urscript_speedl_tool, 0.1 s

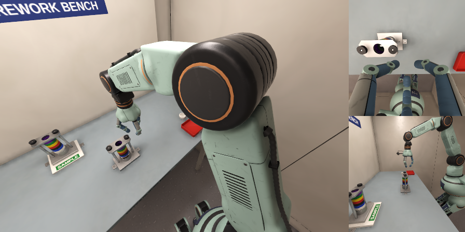R -186 449 366, -1 100 1, 97 1 24, 38, tips 0 -27 147, 23 14 147, -23 14 147. Base. Camera 1515, 0 71 71, 100 0 0

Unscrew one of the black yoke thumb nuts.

speedl(in_tool([0.000, 0.000, 0.000, 0.00, 0.00, 0.00]), a=5)
rq_move(186)
set_thumb([0.000, 0.000, 0.000])
set_index([0.000, 0.000, 0.000])
set_middle([0.000, 0.000, 0.000])
set_base([0.058, 0.133, 0.01])
